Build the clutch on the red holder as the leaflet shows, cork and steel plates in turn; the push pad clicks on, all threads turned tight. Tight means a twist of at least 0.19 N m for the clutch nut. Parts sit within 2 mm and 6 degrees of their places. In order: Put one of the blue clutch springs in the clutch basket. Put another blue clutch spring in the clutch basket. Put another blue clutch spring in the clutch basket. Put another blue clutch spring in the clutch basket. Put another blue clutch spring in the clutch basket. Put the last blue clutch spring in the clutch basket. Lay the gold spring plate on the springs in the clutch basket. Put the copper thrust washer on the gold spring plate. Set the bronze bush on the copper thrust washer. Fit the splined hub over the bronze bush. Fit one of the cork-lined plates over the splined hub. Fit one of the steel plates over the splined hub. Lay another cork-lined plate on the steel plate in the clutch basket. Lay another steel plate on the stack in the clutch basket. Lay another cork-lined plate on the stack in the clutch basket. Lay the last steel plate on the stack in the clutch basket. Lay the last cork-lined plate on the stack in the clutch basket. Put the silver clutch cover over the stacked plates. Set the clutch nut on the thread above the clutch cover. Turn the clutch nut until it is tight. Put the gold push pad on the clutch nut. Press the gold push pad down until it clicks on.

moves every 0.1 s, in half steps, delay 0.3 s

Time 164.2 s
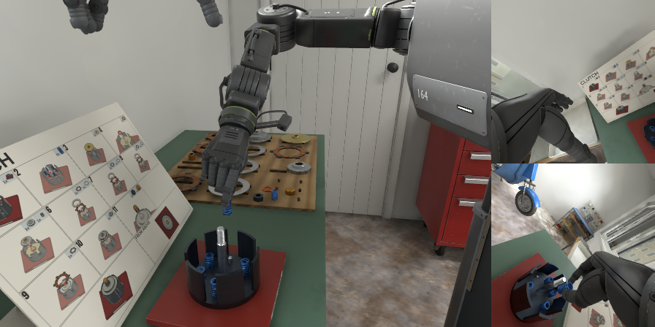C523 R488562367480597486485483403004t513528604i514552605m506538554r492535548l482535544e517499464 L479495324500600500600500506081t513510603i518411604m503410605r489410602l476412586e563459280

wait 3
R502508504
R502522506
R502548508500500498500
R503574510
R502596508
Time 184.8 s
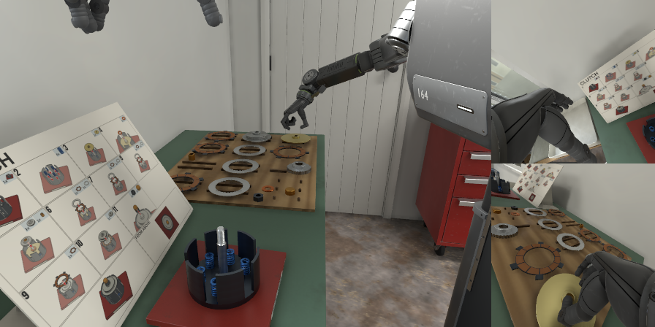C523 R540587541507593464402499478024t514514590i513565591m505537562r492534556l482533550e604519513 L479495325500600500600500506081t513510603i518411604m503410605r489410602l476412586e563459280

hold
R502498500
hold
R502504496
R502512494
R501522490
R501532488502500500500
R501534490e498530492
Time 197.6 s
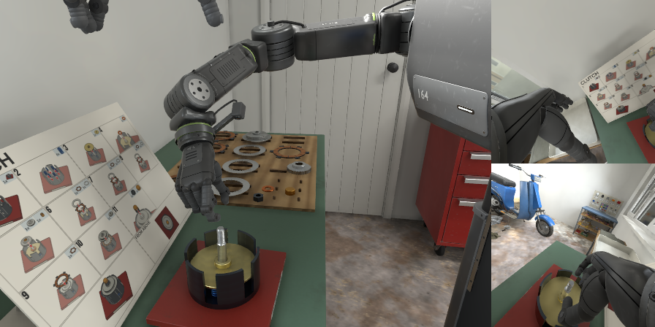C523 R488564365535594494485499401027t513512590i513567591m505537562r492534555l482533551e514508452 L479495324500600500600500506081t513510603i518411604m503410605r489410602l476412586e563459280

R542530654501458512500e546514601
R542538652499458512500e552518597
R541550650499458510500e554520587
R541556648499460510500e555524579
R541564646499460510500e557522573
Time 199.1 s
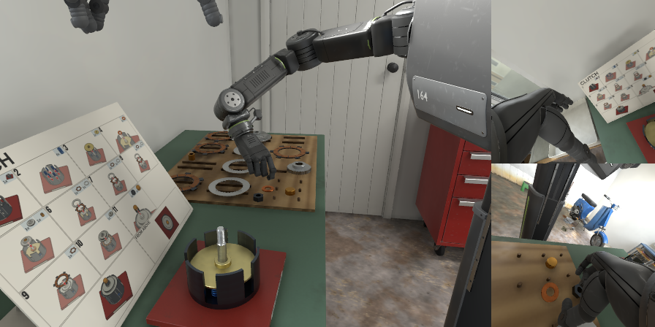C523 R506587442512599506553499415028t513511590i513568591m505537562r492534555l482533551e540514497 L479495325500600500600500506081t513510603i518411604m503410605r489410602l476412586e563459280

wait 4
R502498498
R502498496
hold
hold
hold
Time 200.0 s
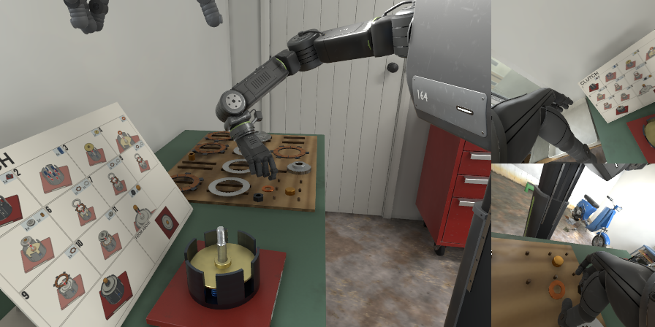C523 R507588444511599507555500416028t513511590i513568591m505537562r492534555l482533551e541515498 L479495325500600500600500506081t513510603i518411604m503410605r489410602l476412586e563459280

R502500500
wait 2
R506506502
R510514503
R514530505
R516540507
R516544505
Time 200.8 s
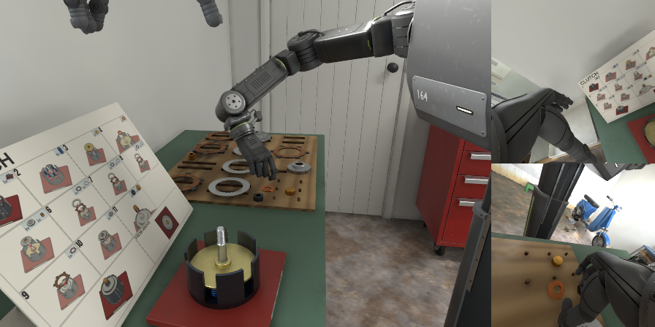C523 R507588443511599507555500416028t513511590i513568591m505537562r492534555l482533551e541515498 L479495325500600500600500506081t513510603i518411604m503410605r489410602l476412586e563459280

R512542503500500502500
R508532501e494506492
R504522502e494504492
hold
R502504500
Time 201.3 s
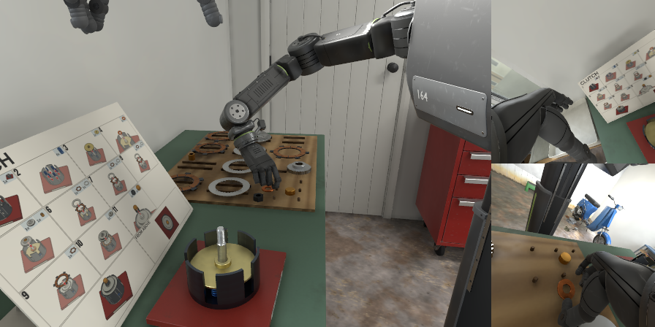C523 R509595444511599507555499416028t513511590i513568591m505537562r492534555l482533551e542518498 L479495325500600500600500506081t513510603i518411604m503410605r489410602l476412586e563459280

hold
Rt500502500i500497500
Rt501505500i501495500
hold
Ri501495500
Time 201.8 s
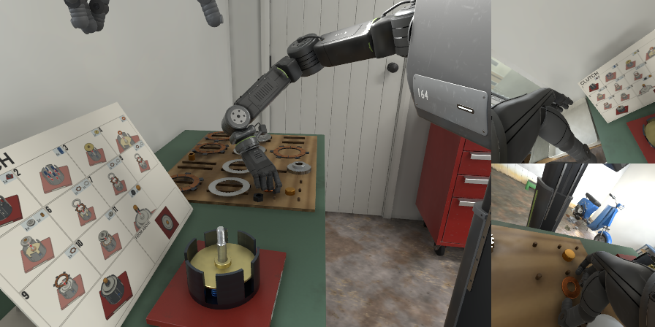C523 R509598445510599507555500416028t513511590i513568591m505537562r492534555l482533551e541518497 L479495325500600500600500506081t513510603i518411604m503410605r489410602l476412586e563459280

Rt500503500i500495500
Ri500495500
Rt500502500i500495500
Rt500503500i500495500
Rt500501500i500499500
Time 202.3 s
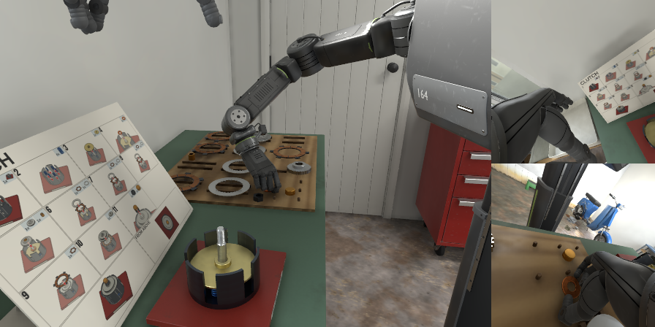C523 R509598445510599507555500416019t513516590i514560591m505537562r492534555l482533551e541518497 L479495325500600500600500506081t513510603i518411604m503410605r489410602l476412586e563459280

Rt500503500i500497499m500500499r500500499l500500499
Rt500504499m500500498r500500498l500500498
Rt501505499i501495498m500500497r500500497
Rm500500497l501500498
Rr500500498l501500498
Rm500500498r500501498
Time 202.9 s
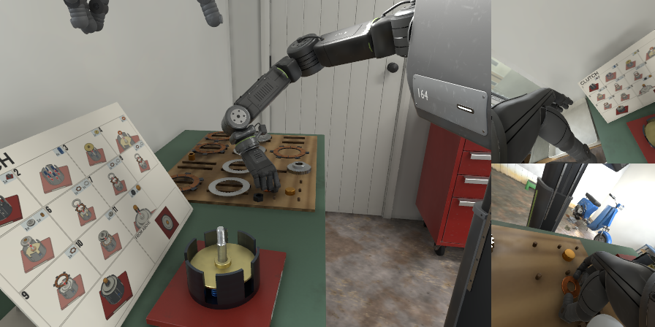C523 R509598445510599507555500416017t514518591i514557592m505537561r492534554l482533550e541518497 L479495325500600500600500506081t513510603i518411604m503410605r489410602l476412586e563459280

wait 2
R502496500
R502486500
R502464496
R499442488500502500500t499504498i501493498l500501499
R492426460500506500500
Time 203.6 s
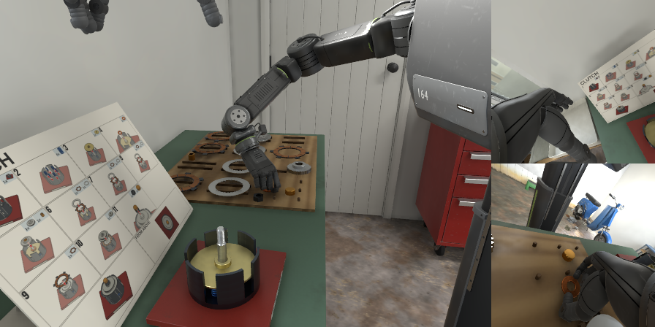C523 R509598445510599507555500416016t514518591i514558592m505537557r492535551l482533547e541518497 L479495325500600500600500506081t513510603i518411604m503410605r489410602l476412586e563459280

R484420431500512498500t499506497i501492497m500501498r500500498l500500498
R474422397502518498500e456480465
R468428372502522496500t500507497i502491496m500500498r500501498l500500498e441480448
R463434356502526496500e432484432
R460436348500526496500t500508497i502490496m500500498r499501499l500501499e429484422
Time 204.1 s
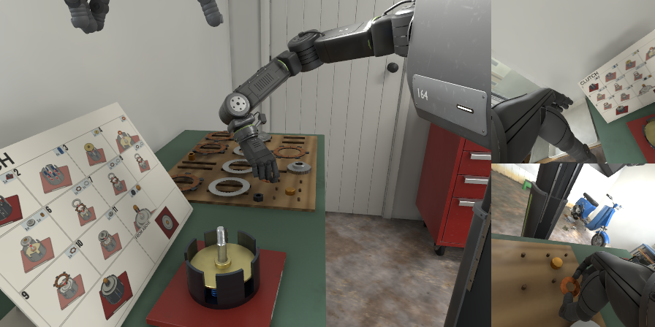C523 R508588440510599507553500415016t514519591i514558592m505537557r492535550l482534546e541515498 L479495325500600500600500506081t513510603i518411604m503410605r489410602l476412586e563459280

R460442344500528498500e428484412
R460448342500528498500e430484402
R460454340500528498500e435486396
R460460338500528498500e441490387
R460470338500530498500e446494379
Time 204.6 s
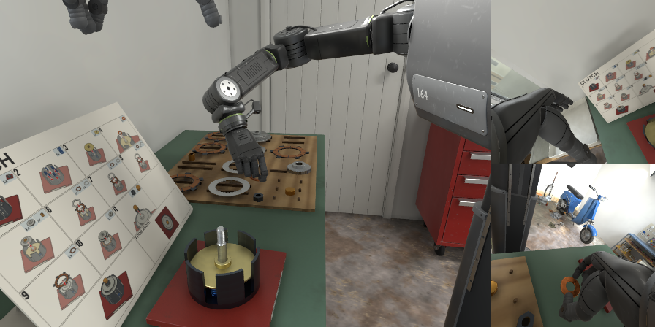C523 R502576417514599506540500408016t514519591i515558592m505537554r491536548l482534544e529511486 L479495325500600500600500506081t513510603i518411604m503410605r489410602l476412586e563459280

R460478338500530498500e452496369
R460484340500528498500e461502362
R462490348498526498500e471502364
R470494376498522498500
R478498409498518500500
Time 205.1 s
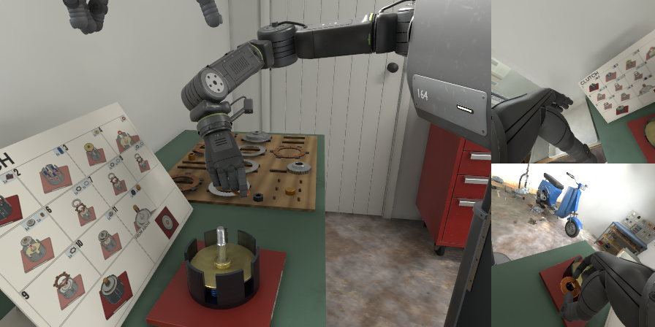C523 R493568386517598505522501403016t514519591i515558592m505537553r491536548l482535544e517509464 L479495324500600500600500506081t513510603i518411604m503410605r489410602l476412586e563459280

R487498447
hold
hold
hold
hold
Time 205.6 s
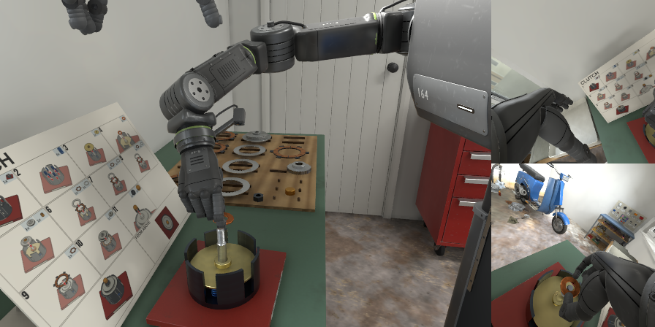C523 R487567359520598502507501400016t514519591i515558592m505537553r491536548l482535544e513509443 L479495324500600500600500506081t513510603i518411604m503410605r489410602l476412586e563459280

hold
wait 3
R502498506
hold
hold
hold
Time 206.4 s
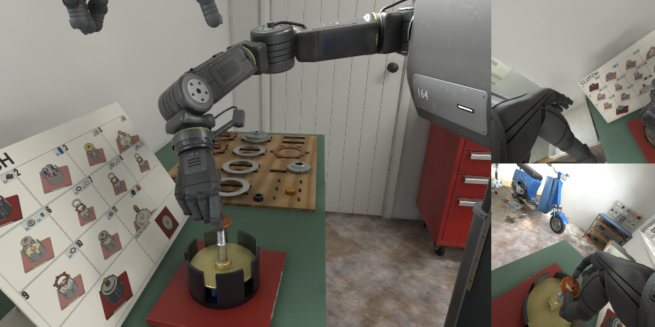C523 R486567358519598501506500400016t514519591i515558592m505537553r491536548l482535544e513509442 L479495324500600500600500506081t513510603i518411604m503410605r489410602l476412586e563459280

hold
R502502502
R502508502
R502520502
R502532502
R502544502
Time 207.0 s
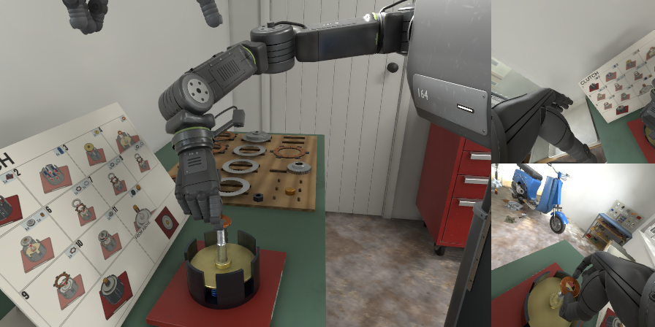C523 R486567358519598501506500400016t514519591i515558592m505537553r491536548l482535544e513509442 L479495324500600500600500506081t513510603i518411604m503410605r489410602l476412586e563459280

R502552502
R502554502
R502554504
R502550502e505528486
R504548502
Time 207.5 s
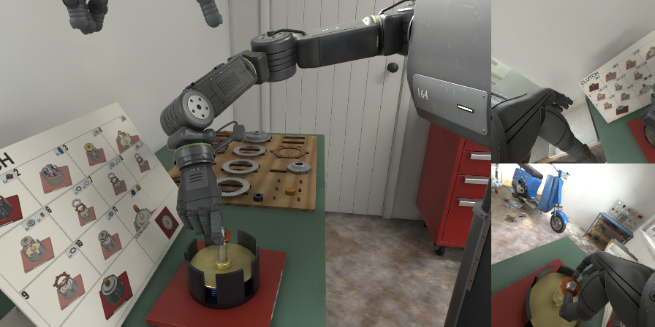C523 R486574358519598501506500400016t514519591i515558592m505537553r491536548l482535544e514513441 L479495324500600500600500506081t513510603i518411604m503410605r489410602l476412586e563459280

R504536502t501508496m500501499r500500499l500500499
R502524502
hold
hold
hold
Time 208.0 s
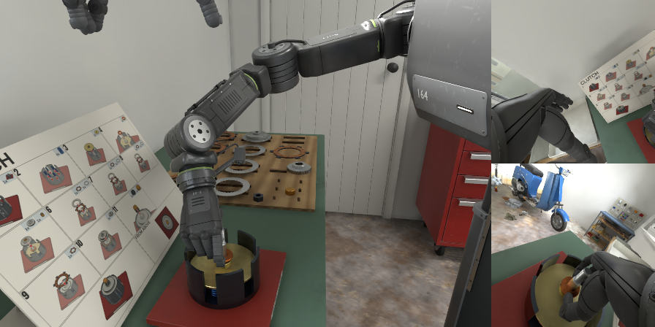C523 R486583358519598501506500400016t514519591i515557592m505538553r491536548l482535543e514519439 L479495324500600500600500506081t513510603i518411604m503410605r489410602l476412586e563459280

hold
Rt500504498i500495498
Rt499500500i500499500
Rt500499500i500501500
Rt500498500i500502500
Rt500497500i500503500
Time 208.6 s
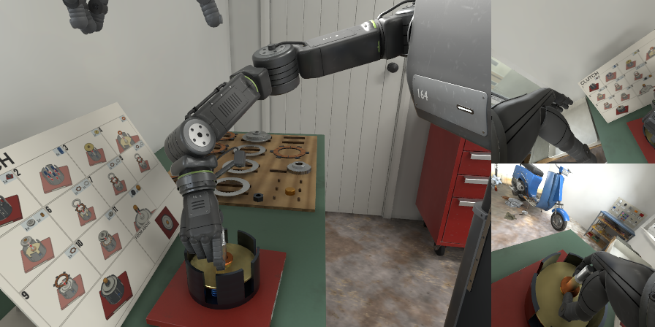C523 R486585358519598501506500400017t515519591i515558592m505538553r491536547l481535543e515520439 L479495324500600500600500506081t513510603i518411604m503410605r489410602l476412586e563459280

Rt499494500i499507500m500499503r500499502l500499502
Rt499496499m500498506r500498505l501499505
Rm500498506r500500504l500500503
Ri499502499m500500506r500500502l500500502
Rr500500502l500500501
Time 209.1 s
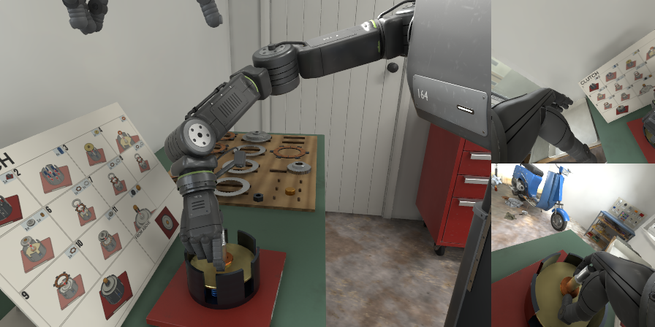C523 R486585358519598501506500400021t514516591i515560592m505538553r491536547l481535543e515520439 L479495324500600500600500506081t513510603i518411604m503410605r489410602l476412586e563459280

R504492502m500500503
R504482502l501500501
R502460502m500500501r500500502l500500501
R502434502l500500501
R502410504l500500501e491448515
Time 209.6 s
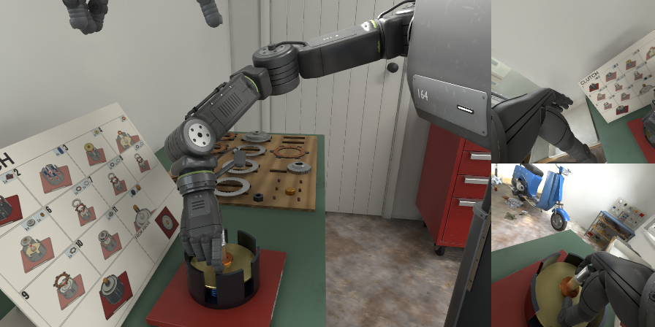C523 R486585358519598501506500400026t513513590i513566591m505537562r491534553l481534547e515520439 L479495324500600500600500506081t513510603i518411604m503410605r489410602l476412586e563459280

R504398504r500500501e491440515
R502404504e493444510
R502424502l501500501
R502448502
hold
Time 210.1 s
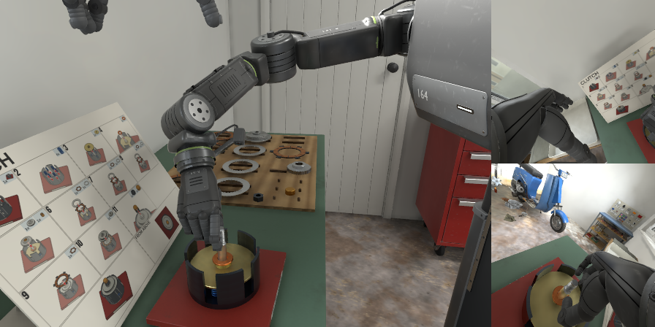C523 R486575358519598501506500400026t513513590i513566591m505537562r491534554l481534549e513512441 L479495324500600500600500506081t513510603i518411604m503410605r489410602l476412586e563459280

Rl500499500
hold
hold
hold
Rt500500501i500501502
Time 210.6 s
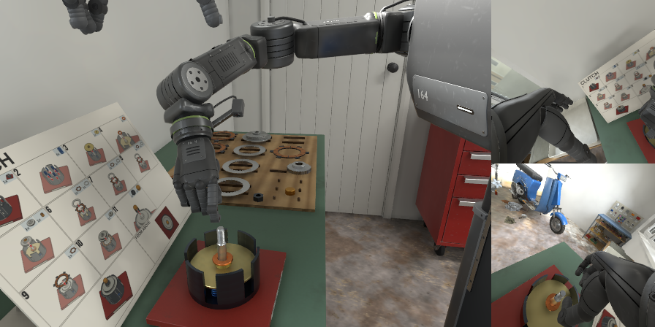C523 R486563358519598501506500400026t513513590i513566591m505537562r491534555l482533550e513506443 L479495324500600500600500506081t513510603i518411604m503410605r489410602l476412586e563459280

Rt501497506i500506508m499501509
Rt501490512i502514513m499510528
Rt501482512i504517510m499535539
Rt499481506i506514504m501547530
Rt499488501m501537514
Rt498494499i503503500m501523502
hold
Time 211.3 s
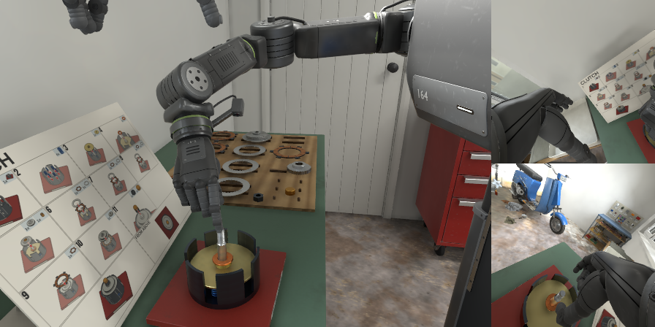C523 R486562358519598501506500400049t514502602i515581604m504547592r491534555l482533550e513506443 L479495324500600500600500506081t513510603i518411604m503410605r489410602l476412586e563459280

hold
hold
R499498518500508500500
R494498538500516500500t500508501i500498501m500497500
R485498579500534502500t500513501i500492501m500491500
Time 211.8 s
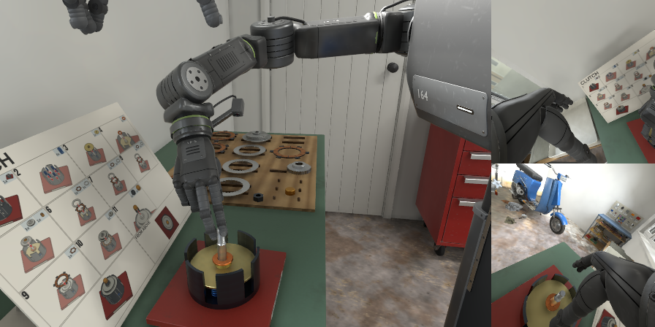C523 R486562358519598501506500400081t512490603i520589604m505589605r491534555l482533550e513506443 L479495324500600500600500506081t513510603i518411604m503410605r489410602l476412586e563459280

R477498614500548504500t500515501i500488501m500488500e519472617
R471500644500560506500t500513500i500489500m500488500e533460638
R468500658500566506500t500513500i500490499m500488500e543452638
R468504664500570506500t500507500i500490500m500488500e552452631
R468506666502572504500t500508500i500488500m500488500
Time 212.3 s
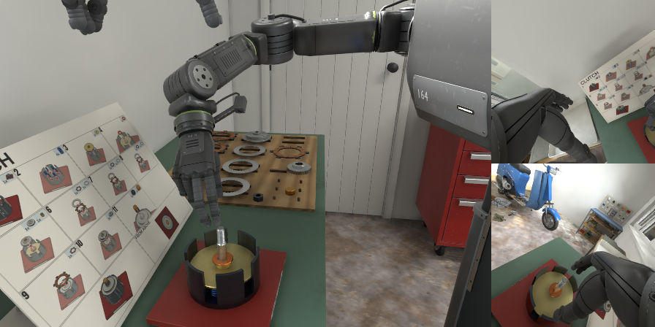C523 R484563367518598499492501400067t512502604i520580606m505581605r491534555l482533550e514504453 L479495324500600500600500506081t513510603i518411604m503410605r489410602l476412586e563459280

R468508664502572504500t501506500i500499500m500499500
R466510664502572504500t501516498i500496500m500497499r500500498l501500499
R466514664504570504500t500501500i500496500m500497500r500499500l501500501
R466516664504572504500t500505499i500493499m500493499l501500500
R466520662506572504500t500494501i500498500m500498501r500500501l500500501e560504568
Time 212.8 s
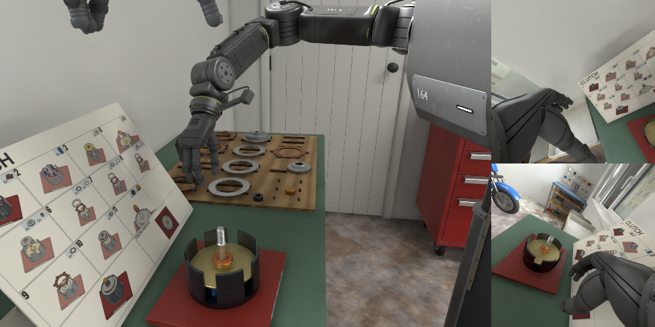C523 R476564398512599493448500415037t512516604i520565605m505565605r491534555l482533550e524495479 L479495324500600500600500506081t513510603i518411604m503410605r489410602l476412586e563459280

R466522662506572504500e560524564
R464524663508572503500e556536557
R464526665508572503500e547534545
R464530665508572501500e538526534
R464532663508572501500e527518522
